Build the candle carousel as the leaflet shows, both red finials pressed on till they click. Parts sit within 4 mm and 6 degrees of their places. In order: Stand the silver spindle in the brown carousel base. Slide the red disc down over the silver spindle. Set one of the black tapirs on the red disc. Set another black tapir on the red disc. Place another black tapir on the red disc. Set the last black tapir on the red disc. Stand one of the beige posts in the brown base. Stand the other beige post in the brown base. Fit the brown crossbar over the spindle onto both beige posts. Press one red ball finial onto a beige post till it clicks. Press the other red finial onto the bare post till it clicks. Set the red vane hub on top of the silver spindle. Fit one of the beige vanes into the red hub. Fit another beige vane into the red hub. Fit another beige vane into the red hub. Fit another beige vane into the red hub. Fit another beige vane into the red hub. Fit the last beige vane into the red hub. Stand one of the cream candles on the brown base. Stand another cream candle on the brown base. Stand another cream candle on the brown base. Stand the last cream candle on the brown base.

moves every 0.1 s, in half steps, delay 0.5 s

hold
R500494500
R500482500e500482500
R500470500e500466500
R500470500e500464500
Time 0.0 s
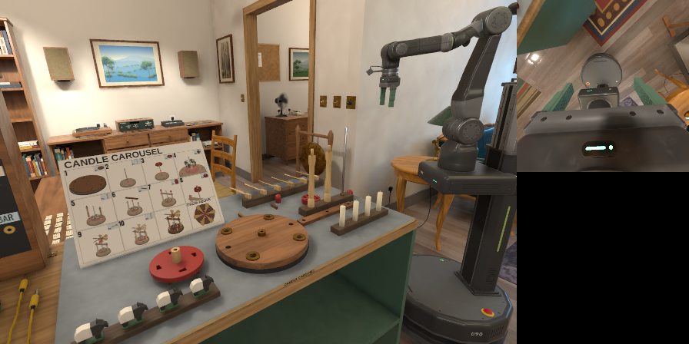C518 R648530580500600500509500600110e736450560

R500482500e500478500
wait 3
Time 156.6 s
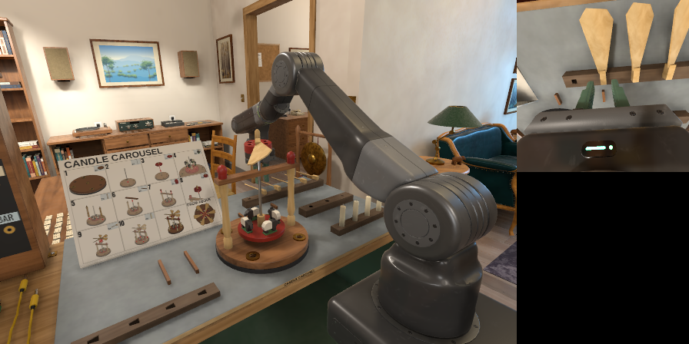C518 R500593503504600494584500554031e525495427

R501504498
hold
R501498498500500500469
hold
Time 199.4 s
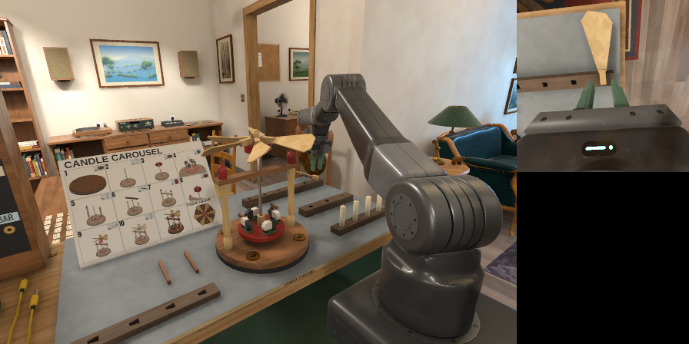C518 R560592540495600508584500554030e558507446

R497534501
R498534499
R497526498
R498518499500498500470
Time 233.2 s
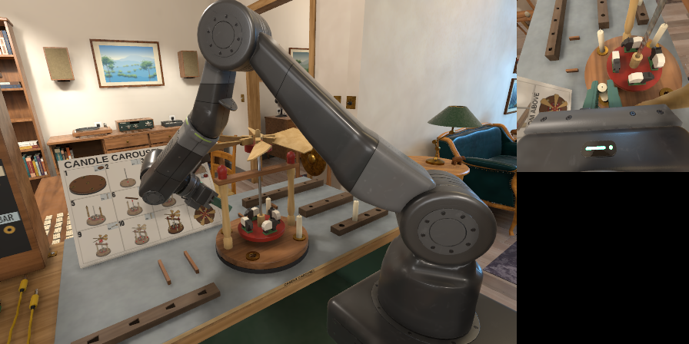C518 R475585432563567541554500416015e493481375

R503516499
R503520499
R503520499
R503520499
R503512499
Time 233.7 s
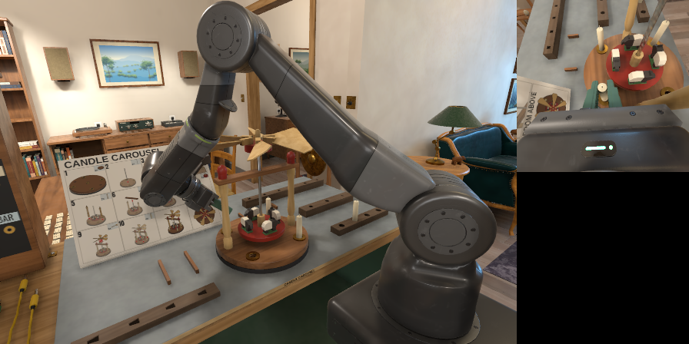C518 R475587432562567540554500416015e492482375

hold
hold
R503500499499500502515
hold
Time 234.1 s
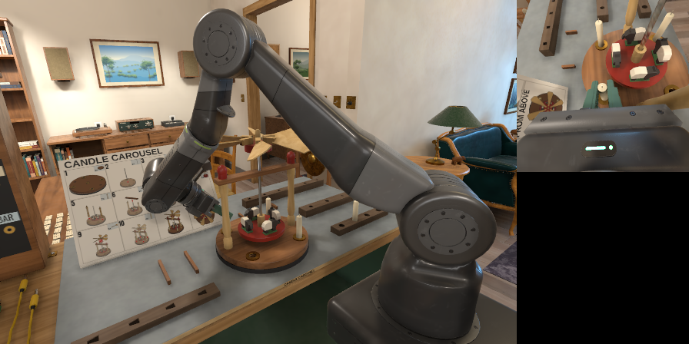C518 R475592432562567540554500416015e490485376

hold
hold
R493488493
R477470483
R458450476
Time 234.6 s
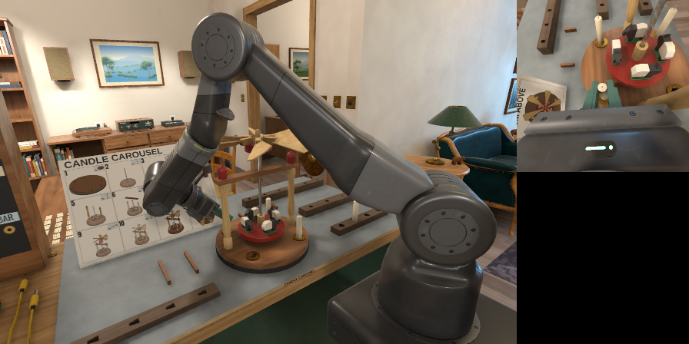C518 R475593432562567540554500416018e490485376

R441436474
R432426488
R431422511
R445424538
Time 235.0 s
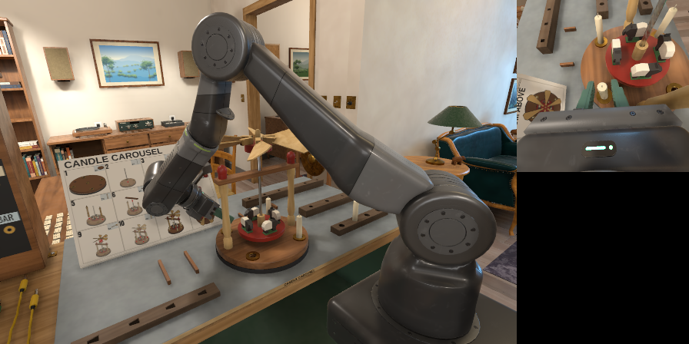C518 R474591431562568540554500416030e490484374

R465426563
R487430580
R509436586
R527442588501500498500
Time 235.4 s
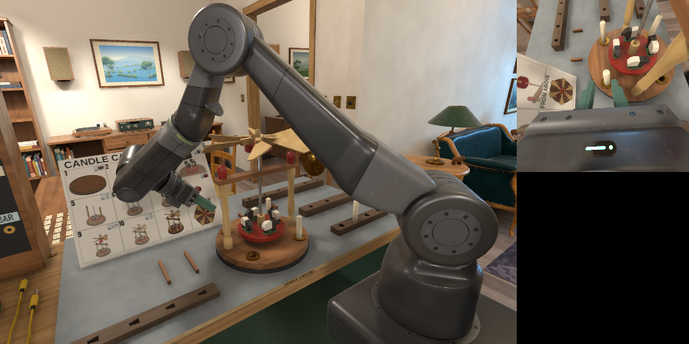C518 R460577427562568540554500416030e490484371

R541448588
R554454584500506500500
R565458581499512502500
R573466575499516502503
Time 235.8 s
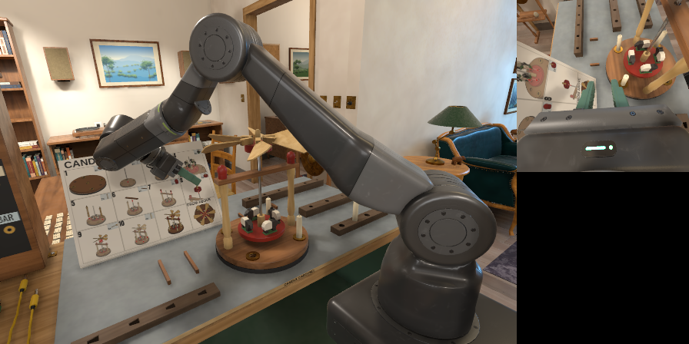C518 R453561442562568540554500416030e491485379

R580472568501522503500
R587478560501528503500
R594486553500532504500
R600496544498538506500
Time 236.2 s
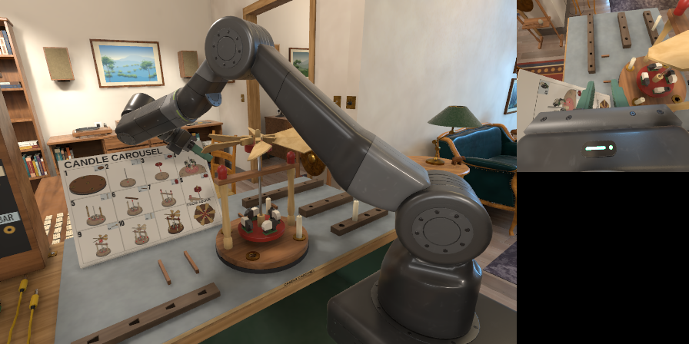C518 R463551461563568537551499414030e497484389

R605502533498546506500
R605514521500552504500
R605524510498554506500
R604532497500558507500
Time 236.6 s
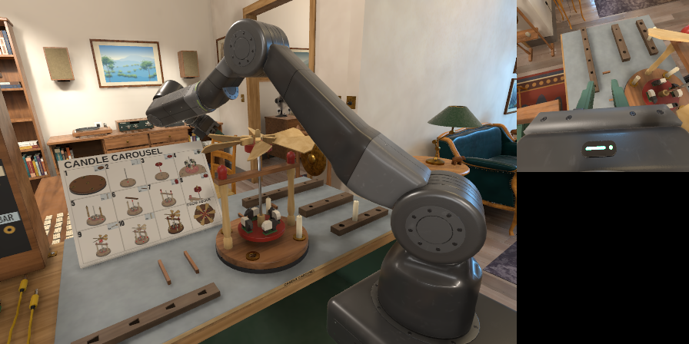C518 R480545476568569525535500406033e505483399

R601538486502560508500
R595544477503558507500
R589550471503556507500
R585556464503552507500
